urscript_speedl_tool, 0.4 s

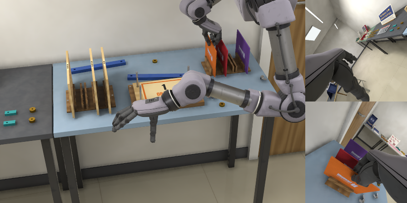R 230 1125 1982, 0 100 1, 99 0 16, 0, tips 15 39 124, 21 53 126, 5 53 125, -11 40 62, -27 38 57. L -81 954 1156, -39 89 -26, 92 36 -14, 96, tips 15 12 123, 26 -105 124, 5 -106 125, -16 -106 122, -40 -102 103. Base. Camera 1264, -2 59 81, 100 3 0

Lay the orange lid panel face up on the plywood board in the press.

speedl(in_tool([0.002, -0.001, -0.084, 0.00, 0.00, 0.00]), a=5) # right
rq_move(255) # right
set_thumb([0.000, 0.000, 0.000]) # right
set_index([0.000, 0.000, 0.000]) # right
set_middle([0.000, 0.000, 0.000]) # right
set_ring([0.000, 0.003, -0.008]) # right
set_little([0.000, 0.003, -0.008]) # right
speedl(in_tool([0.000, 0.000, 0.000, 0.00, 0.00, 0.00]), a=5) # left
rq_move(0) # left
set_thumb([0.000, 0.000, 0.000]) # left
set_index([0.000, 0.000, 0.000]) # left
set_middle([0.000, 0.000, 0.000]) # left
set_ring([0.000, 0.000, 0.000]) # left
set_little([0.000, 0.000, 0.000]) # left
set_base([0.000, 0.000, 0.000])
